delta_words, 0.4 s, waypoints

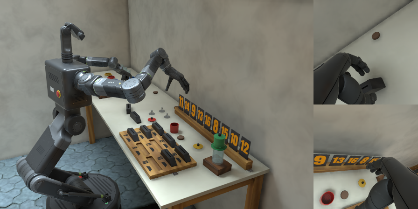R 112 559 1505, 0 100 1, 97 0 -25, 96, tips 15 -12 123, 21 106 124, 4 106 125, -13 107 122, -28 104 102. L -244 753 2151, 0 100 0, -83 0 -56, 48, tips 15 -15 125, 23 -78 126, 6 -78 126, -10 -40 66, -21 -39 60. Base. Camera 850, 0 40 92, 100 1 0

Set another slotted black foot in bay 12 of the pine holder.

R right 0t500500500 L left 17 down 26 away 56 cw 3 close 1t500500500i500500500m500500500r500500500l500500500 B500500500
